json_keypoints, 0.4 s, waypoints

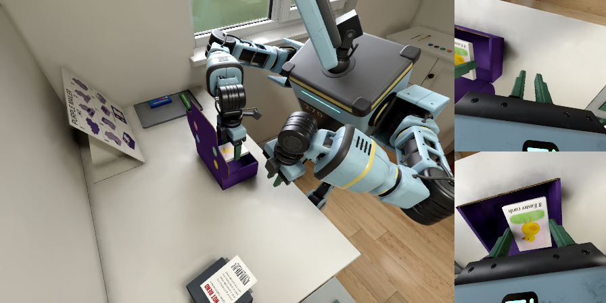R 534 -70 930, 1 -1 -100, 13 99 -1, 74. L 527 131 967, -1 -17 -99, 11 98 -17, 20. Base. Camera 872 386 1512, -40 -56 -72, -81 59 -1
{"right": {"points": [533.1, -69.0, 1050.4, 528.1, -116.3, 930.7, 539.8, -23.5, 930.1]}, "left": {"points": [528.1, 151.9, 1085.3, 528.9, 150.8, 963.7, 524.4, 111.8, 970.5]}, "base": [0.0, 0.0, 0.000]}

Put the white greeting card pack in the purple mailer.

{"right": {"points": [542.4, -70.9, 1022.1, 538.1, -115.5, 902.4, 548.4, -28.1, 901.8]}, "left": {"points": [528.2, 152.0, 1085.3, 528.9, 150.9, 963.6, 524.4, 111.9, 970.5]}, "base": [0.0, 0.1, 0.000]}
